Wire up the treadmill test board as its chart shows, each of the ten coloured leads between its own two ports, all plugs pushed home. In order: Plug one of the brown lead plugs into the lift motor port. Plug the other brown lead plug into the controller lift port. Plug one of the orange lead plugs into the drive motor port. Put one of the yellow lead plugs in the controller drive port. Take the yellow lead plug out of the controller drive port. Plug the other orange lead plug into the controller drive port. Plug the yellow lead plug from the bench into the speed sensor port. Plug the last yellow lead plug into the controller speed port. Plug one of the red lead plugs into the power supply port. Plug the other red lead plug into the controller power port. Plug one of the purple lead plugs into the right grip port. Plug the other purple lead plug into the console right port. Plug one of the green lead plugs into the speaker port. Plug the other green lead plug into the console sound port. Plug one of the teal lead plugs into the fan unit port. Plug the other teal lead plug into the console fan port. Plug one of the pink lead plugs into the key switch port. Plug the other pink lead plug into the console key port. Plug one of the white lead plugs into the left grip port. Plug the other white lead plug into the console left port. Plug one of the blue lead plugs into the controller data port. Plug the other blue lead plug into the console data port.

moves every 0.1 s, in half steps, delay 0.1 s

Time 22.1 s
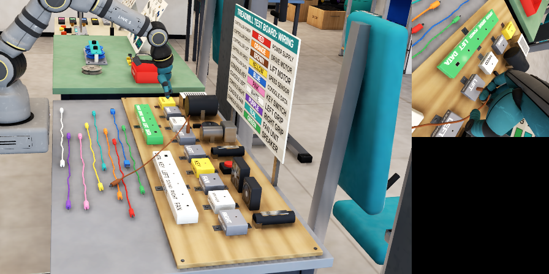C523 R481644661528588462504539592010t514523591i514556592m506536562e401564631

R433512354493468576500
R429518349499466570500
R430526352506462565500
R432540360512460564500
R439562375514458563500
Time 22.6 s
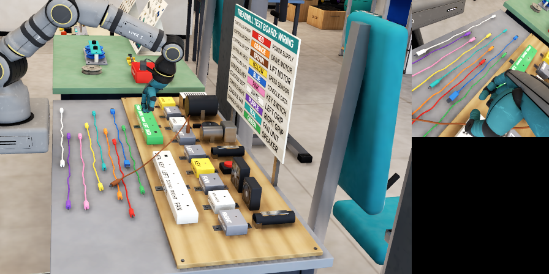C523 R465648628487590459458533585010t514523591i514556592m506536562e410572622

R450590395514456561500
R460614418510458556500
R468628438505462545500
R476622456500472533500
R483598470499482521500
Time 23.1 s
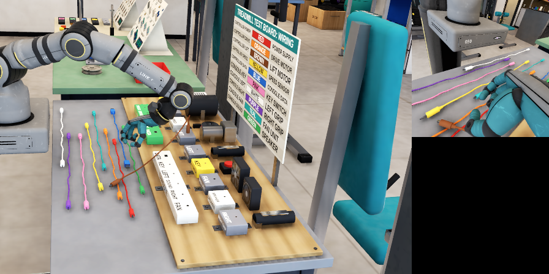C523 R455668609465584458428504570010t514523591i514556592m506536562e422592615

R490566482
R495534490
R498514496500498500500
hold
hold
